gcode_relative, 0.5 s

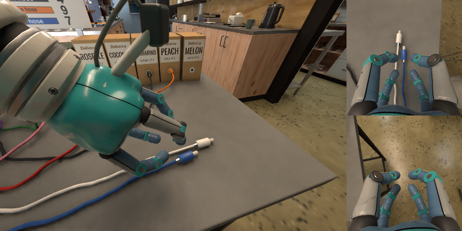R 469 -449 237, 59 6 -80, -49 -76 -42, 25, tips 0 -19 123, 19 0 123, 0 19 123, -19 0 123. L 283 22 86, 29 -57 -76, -38 -80 45, 33, tips 0 23 123, 23 0 123, 0 -23 123, -23 0 123. Base. Head 3 39. Camera 162 4 228, 78 4 -63, 5 -100 0

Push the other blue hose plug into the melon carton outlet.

T1 G91 G1 X0.0 Y0.0 Z0.0 A0.0 B0.0 C0.0 S25.1
T2 G91 G1 X-0.8 Y1.7 Z-22.5 A0.1 B-0.1 C0.4 S33.3
